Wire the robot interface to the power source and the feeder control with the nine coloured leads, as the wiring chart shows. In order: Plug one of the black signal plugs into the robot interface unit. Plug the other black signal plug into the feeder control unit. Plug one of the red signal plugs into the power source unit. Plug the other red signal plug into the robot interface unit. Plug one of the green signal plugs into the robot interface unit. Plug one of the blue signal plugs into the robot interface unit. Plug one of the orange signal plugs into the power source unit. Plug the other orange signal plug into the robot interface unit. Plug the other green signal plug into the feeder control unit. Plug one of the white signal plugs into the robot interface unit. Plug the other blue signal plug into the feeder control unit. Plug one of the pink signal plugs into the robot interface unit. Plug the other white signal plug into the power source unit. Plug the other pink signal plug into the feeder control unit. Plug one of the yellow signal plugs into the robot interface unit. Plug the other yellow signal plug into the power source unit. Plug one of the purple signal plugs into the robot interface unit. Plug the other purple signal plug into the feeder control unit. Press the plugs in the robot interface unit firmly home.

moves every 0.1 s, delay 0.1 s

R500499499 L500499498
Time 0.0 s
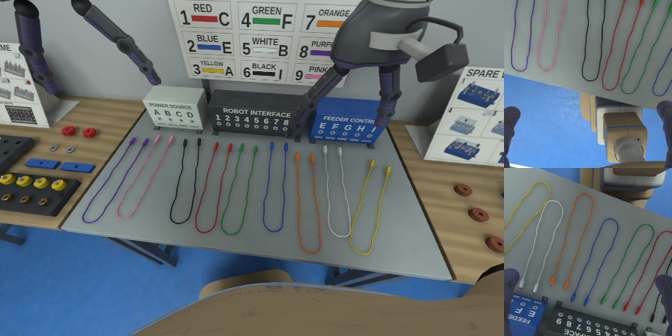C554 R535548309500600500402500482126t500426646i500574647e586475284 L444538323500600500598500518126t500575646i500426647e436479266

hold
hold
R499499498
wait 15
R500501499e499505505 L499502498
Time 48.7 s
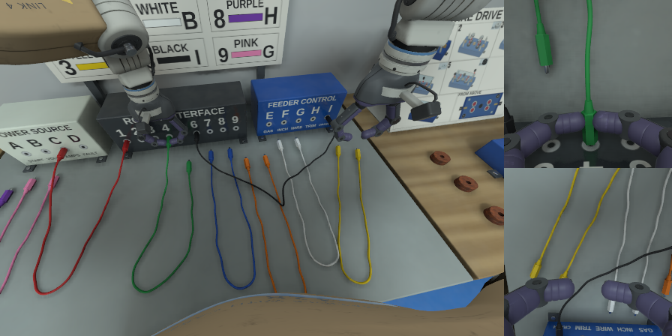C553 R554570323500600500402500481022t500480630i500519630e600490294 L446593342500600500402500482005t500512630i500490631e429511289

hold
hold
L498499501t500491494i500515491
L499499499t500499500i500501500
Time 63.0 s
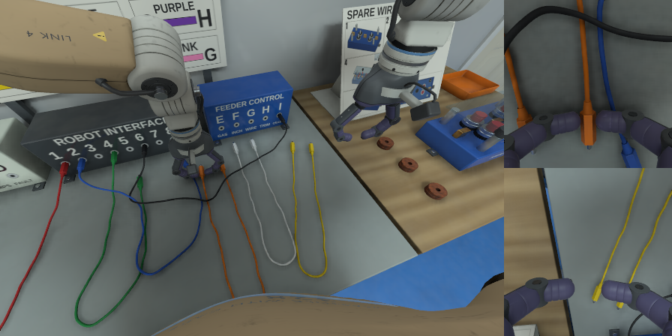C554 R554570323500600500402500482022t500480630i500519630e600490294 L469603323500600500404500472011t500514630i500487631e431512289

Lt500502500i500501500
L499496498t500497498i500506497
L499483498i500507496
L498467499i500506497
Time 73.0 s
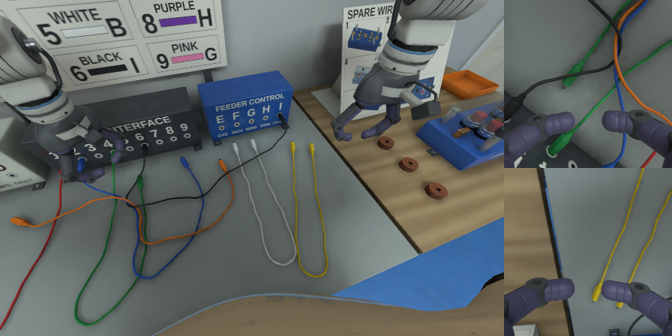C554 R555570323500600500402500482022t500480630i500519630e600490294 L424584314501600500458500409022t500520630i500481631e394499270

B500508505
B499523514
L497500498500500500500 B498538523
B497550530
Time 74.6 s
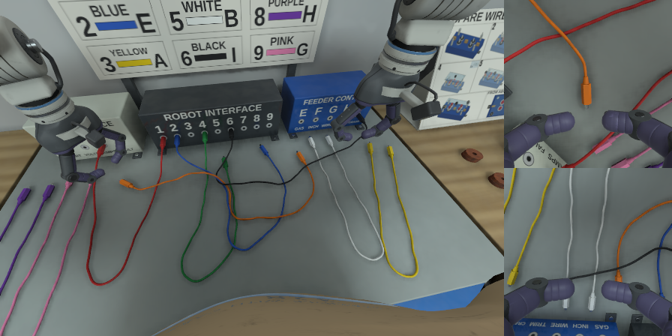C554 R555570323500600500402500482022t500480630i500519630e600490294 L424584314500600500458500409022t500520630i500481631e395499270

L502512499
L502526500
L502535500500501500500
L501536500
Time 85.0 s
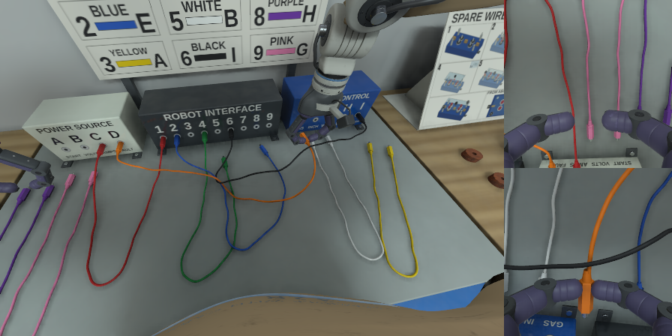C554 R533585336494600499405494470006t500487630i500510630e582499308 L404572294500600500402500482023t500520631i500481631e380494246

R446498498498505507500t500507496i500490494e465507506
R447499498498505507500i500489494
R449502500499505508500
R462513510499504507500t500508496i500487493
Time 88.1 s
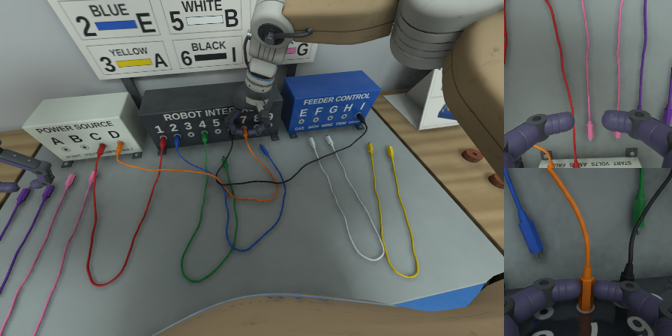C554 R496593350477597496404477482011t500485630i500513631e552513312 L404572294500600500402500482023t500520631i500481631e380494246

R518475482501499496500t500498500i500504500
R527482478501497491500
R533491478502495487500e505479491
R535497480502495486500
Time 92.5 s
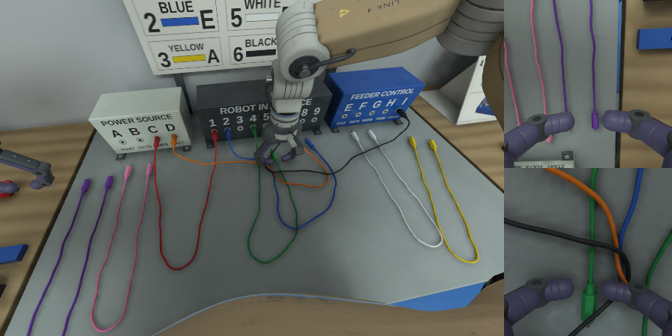C554 R519603335500600500404500472022t500480631i500519631e564510313 L404572294500600500402500482023t500520631i500481631e380494246

R500501502
hold
hold
Rt500507499i500495500
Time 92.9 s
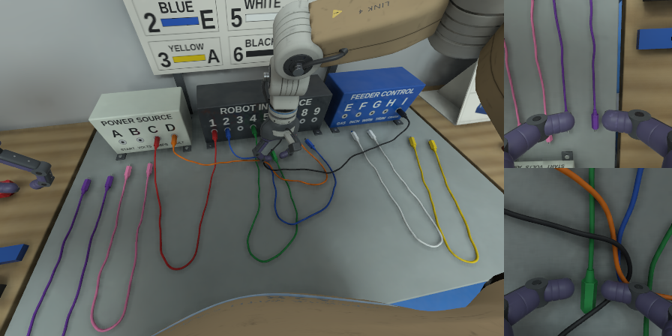C554 R518603337500600500404500472022t500480631i500519630e563510314 L405572294500600500402500482023t500520631i500481631e380494246

hold
Ri500495500
Rt500503500i500495500
Ri500495500
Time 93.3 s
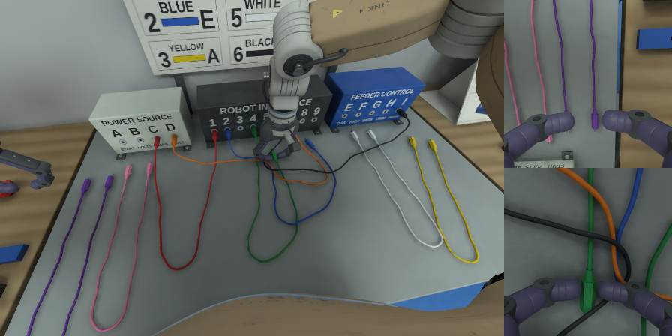C554 R518603337500600500404500472012t500487630i500516631e563510314 L405572294500600500402500482023t500520631i500481631e380494246

Rt500502500i500495500
Rt500498500i500494499
Rt500502498i500494496
R504499494t500503498i500494496e501497499
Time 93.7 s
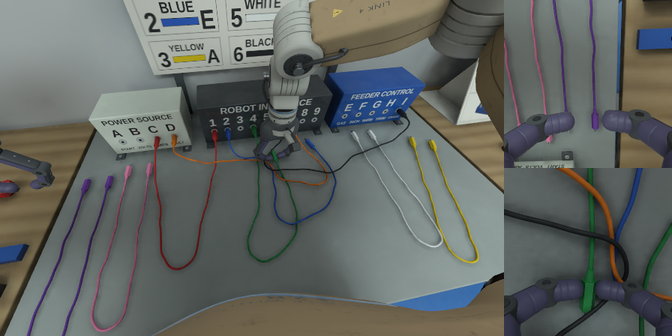C554 R518603337500600500404500472009t500487630i500514631e563510314 L405572294500600500402500482023t500520631i500481631e380494247

R506497486i500495497e506493498
R507492478
R508486473t500503499i500495498
R507480477t500504498i500494497
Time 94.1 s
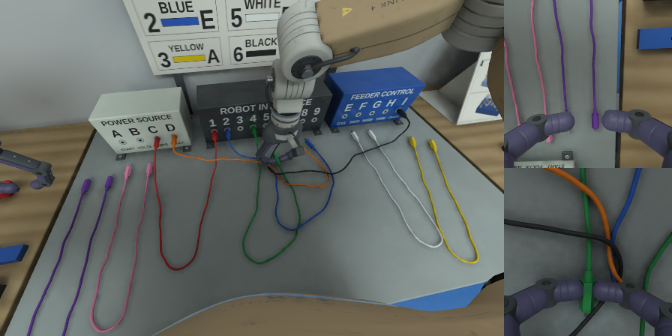C554 R519602332500600500404500472007t500488629i500512630e565508313 L405572294500600500402500482023t500520631i500481631e380494246

R504476487i500493497
R501479496t500505497i500492496
R501489499i500491496
Rt500506497i500490495
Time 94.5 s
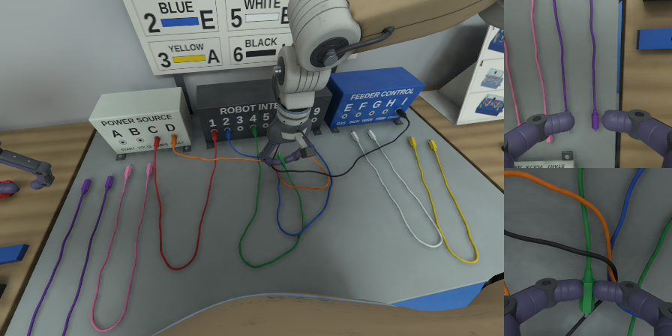C554 R521594327500600500404500473007t500488629i500511630e569502311 L404572294500600500402500482023t500520631i500481631e380494246

R501499499
Rt500508496i500489494
Ri500488493
hold
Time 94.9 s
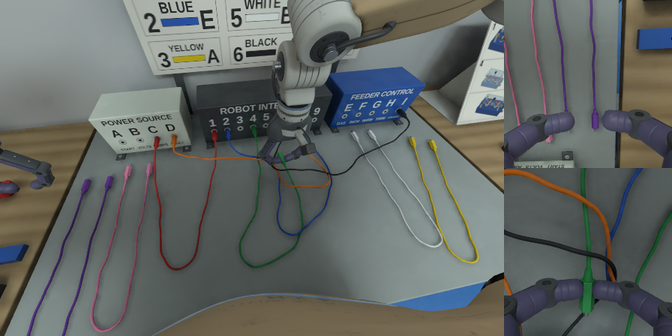C554 R521593327500600500404500473006t500488630i500511630e569502310 L404572294500600500402500482023t500520631i500481631e380494246

Rt500509495i500486492
R502498499t500510494i500485491
R505486498
R510471498t500510493i500483489
R526470496500501500500
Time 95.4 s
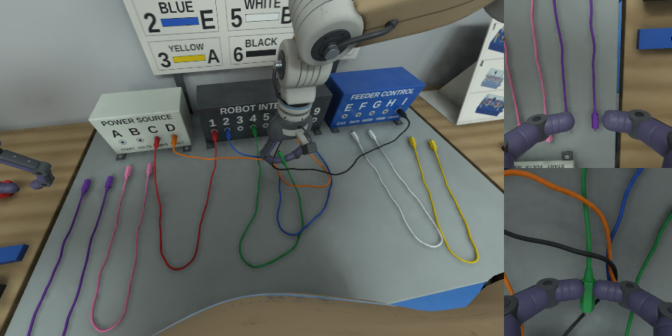C554 R521591326500600500404500473006t500489630i500511631e570501310 L405572294500600500402500482023t500520631i500481631e380494246

R544481493500502500500t500511493i500482489e541488488
R554490494500502500500t500512492i500481488e549493487
R557494496500502500500e549499487
R556496501t500513491i500480486e545503486
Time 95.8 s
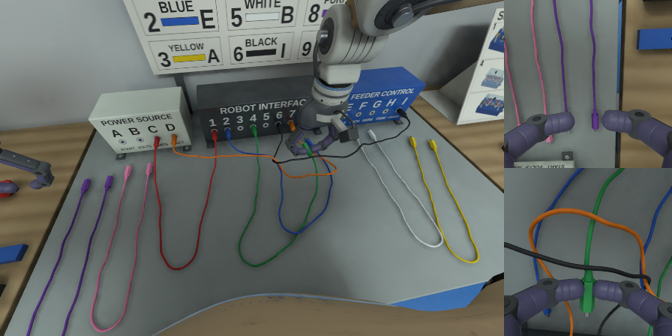C554 R537582325500600501403500474006t500489630i500511631e586495304 L405572294500600500402500482023t500520631i500481631e380494246

R556498506499501499500e541506486
R556499508499502499500t500514491i500479485e537508485 L500499499
R557499509t500515490i500478484e535508484
R557499509500502499500e532509483
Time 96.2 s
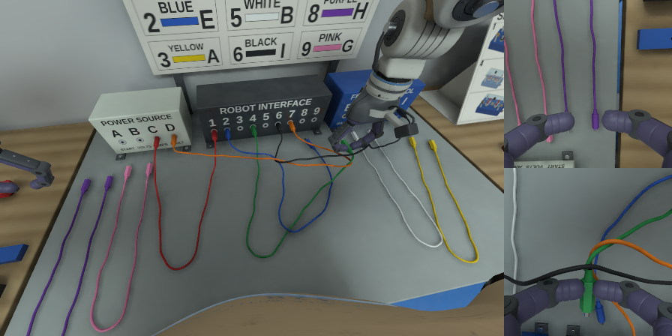C554 R560582327499600500403499477006t500489630i500511631e604498298 L404572294500600500402500482023t500520631i500481631e380494246

R555498509t500515489i500476483e526509485
R549500515500502499500e517509491
R541501524t500516488i500475482e504505500
R523503537501502499500
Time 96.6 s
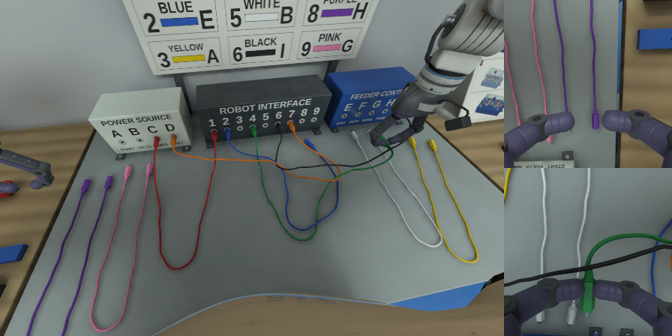C554 R582582332499600500402498479006t500489630i500511631e616502291 L404572294500600500402500482023t500520631i500481631e379494247

R503505548t500517488i500474481
R492513551501502498500t500517487i500473480
R490521547
R492521537t500518486i500472478
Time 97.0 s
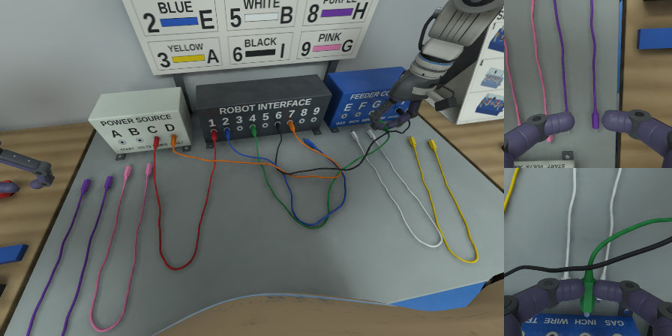C554 R587586350499600499402499482006t500489630i500511631e607504301 L404572294500600500402500482023t500520631i500481631e380494246

R494517527
R495509515
R496502506
R498499501
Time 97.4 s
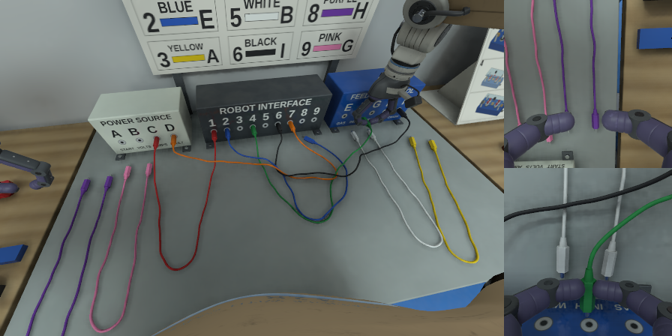C554 R585593361500600499402500482005t500489630i500511631e596510309 L404572294500600500402500482023t500520631i500481631e380494246

hold
R500499499
hold
R500499499
R499499502
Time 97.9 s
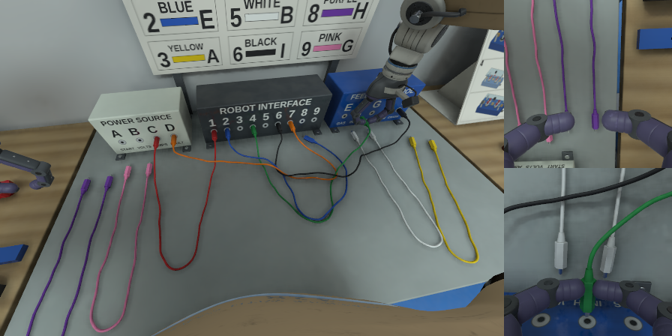C554 R585593362500600500402500482005t500489630i500511631e595510309 L404572294500600500402500482023t500520631i500481631e380494246

R498499505
R498499507
R498499508
R498498510
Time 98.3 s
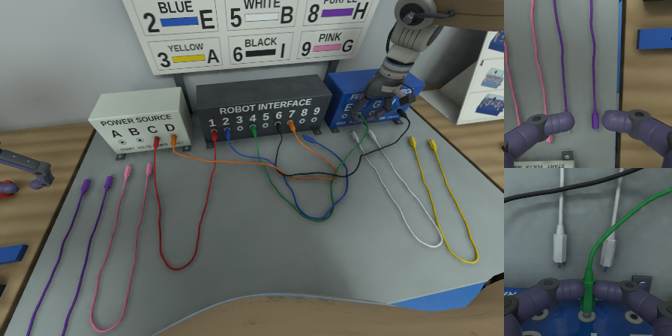C554 R584593365500600500402500482005t500489630i500511631e593511311 L404572294500600500402500482023t500520631i500481631e380494246

R498498510
R498498509
hold
hold
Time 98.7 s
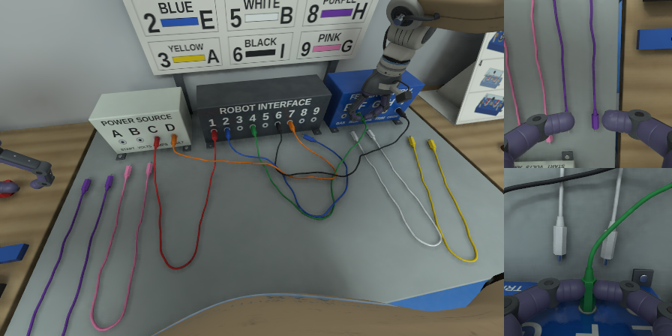C553 R584593367500600499402500482005t500490630i500511631e588512313 L404572295500600500402500482023t500520631i500481631e380494247

hold
R500499501t500511492i500481488
R500499499t500502499i500496499
Rt500498500i500501500
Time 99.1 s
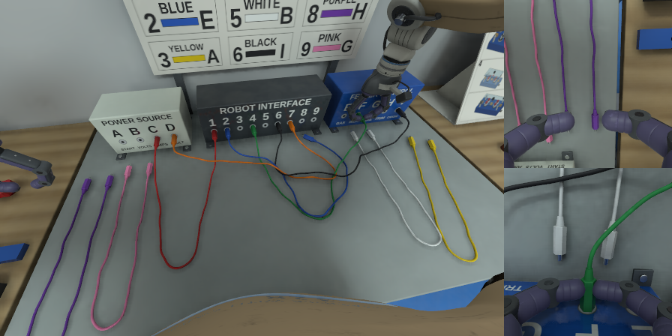C553 R584593367500600500402500482005t500489630i500511631e589512313 L404572295500600500402500482023t500520631i500481631e380494247

R500497497t500496500i500504500
R500491489500502500500t500492500i500508500
R499485480500504500500t500492500i500508500
R494490474500506500500t500495500i500505500
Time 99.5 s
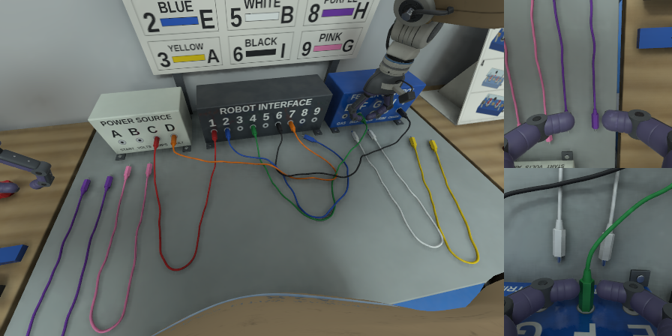C554 R584591364500600500401500484017t500483630i500516631e592510311 L404572294500600500402500482023t500520631i500481631e380494246

R490500473500506500500t500499500
R493504483500504501500
hold
R500499498i500499500
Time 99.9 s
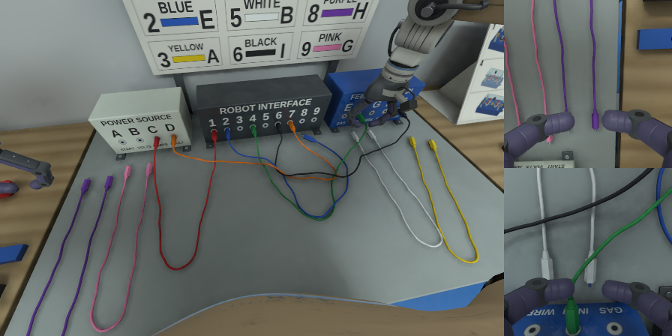C554 R581591356500600501400500491023t500480630i500520631e600508306 L404572294500600500402500482023t500520631i500481631e379494246

R500499498499500500500
hold
hold
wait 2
R500502485t500501499i500497499
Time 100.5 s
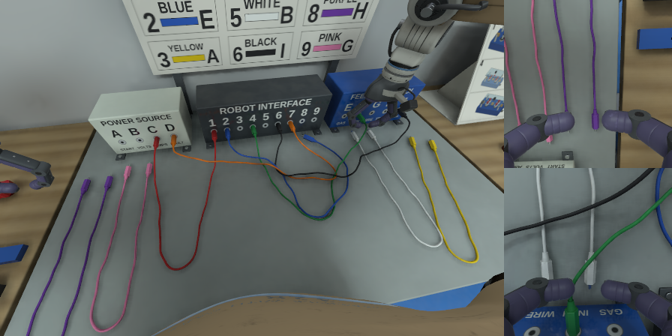C554 R581591356500600500400500491022t500481630i500519631e600508306 L404572294500600500402500482023t500520631i500481631e380494246

R500506472t500503498i500494497
R501514469t500501499i500498499
R501521475t500500501i500501501
R501524485
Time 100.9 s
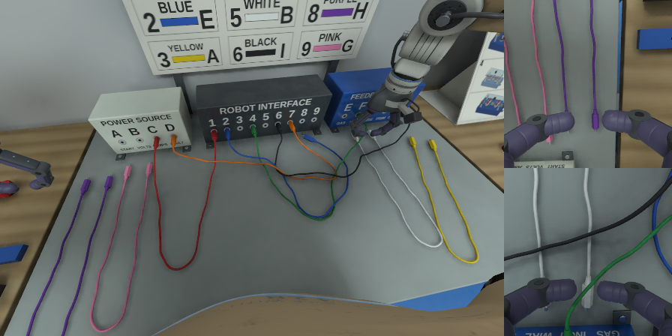C554 R581594348500600501400500491016t500482629i500515629e608510303 L404572294500600500402500482023t500520631i500481631e379494246

R501520495t500500501i500502501
R500512501
R499504505
R498500508
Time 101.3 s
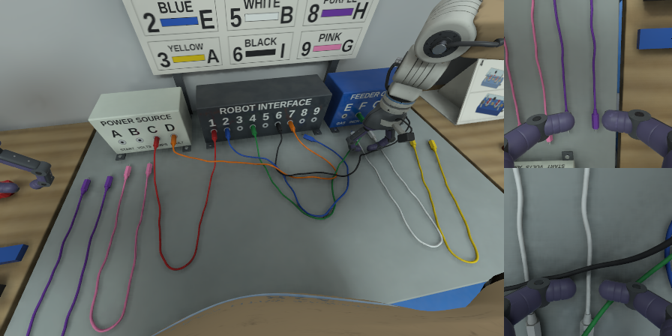C554 R581603345500600500400500491019t500482630i500517631e610514303 L404572294500600500402500482023t500520631i500481631e379494246

R499498510
R499498512
R499498511
R499499511
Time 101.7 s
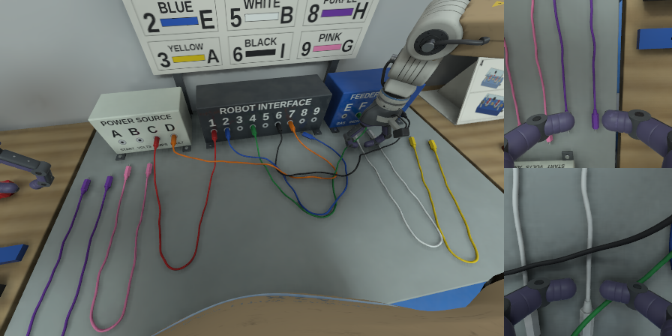C554 R581603349500600500400500491019t500482630i500518631e607515305 L404572294500600500402500482023t500520631i500481631e380494246

R499499511
R499499512
R499499511
hold
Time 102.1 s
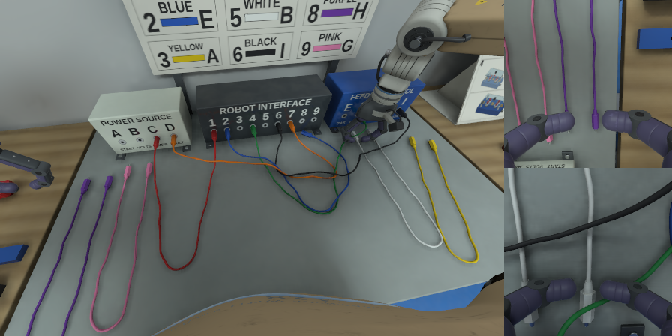C554 R580603354500600500400500491019t500482630i500518631e603515308 L404572294500600500402500482023t500520631i500481631e380494246

R500500501
hold
hold
hold
